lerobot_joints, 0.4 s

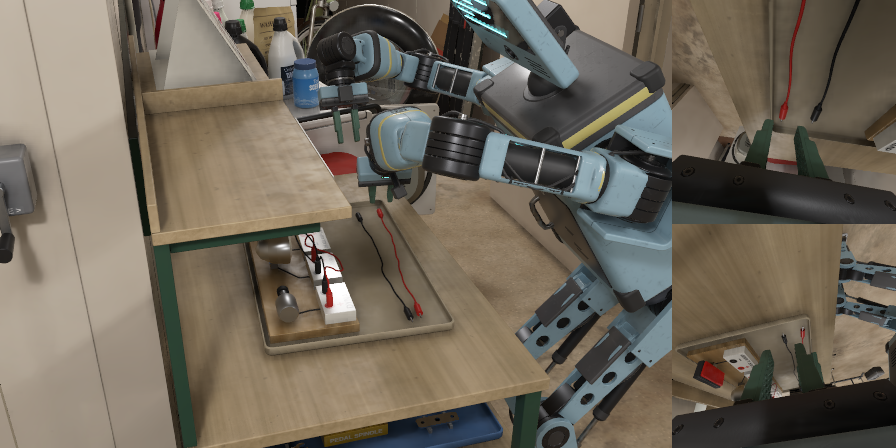R joints 103 72 -51 106 116 -95 -52, 452 -333 151, -2 49 -87, -100 0 2, 28. L joints 140 1 -108 95 115 -42 -12, 415 -170 69, -7 -50 -86, 99 -12 -1, 28. Torso joints 348. Base. Camera 803 1339 814, -16 -87 -46, -98 20 -2
{"right_j1.pos": 102.7, "right_j2.pos": 72.2, "right_j3.pos": -51.2, "right_j4.pos": 106.1, "right_j5.pos": 115.6, "right_j6.pos": -95.3, "right_j7.pos": -51.6, "right_grip.pos": 25, "left_j1.pos": 139.6, "left_j2.pos": 0.6, "left_j3.pos": -107.8, "left_j4.pos": 94.9, "left_j5.pos": 114.7, "left_j6.pos": -42.1, "left_j7.pos": -12.0, "left_grip.pos": 25, "t1.pos": 347.9, "forward.pos": 0.0, "left.pos": 0.0, "turn_left.pos": 0.0}

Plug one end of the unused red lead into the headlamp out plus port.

{"right_j1.pos": 102.7, "right_j2.pos": 72.1, "right_j3.pos": -51.3, "right_j4.pos": 106.1, "right_j5.pos": 115.5, "right_j6.pos": -95.3, "right_j7.pos": -51.6, "right_grip.pos": 25, "left_j1.pos": 140.0, "left_j2.pos": 0.9, "left_j3.pos": -108.6, "left_j4.pos": 95.9, "left_j5.pos": 113.8, "left_j6.pos": -41.0, "left_j7.pos": -10.3, "left_grip.pos": 11, "t1.pos": 347.9, "forward.pos": -0.2, "left.pos": -0.1, "turn_left.pos": 0.0}
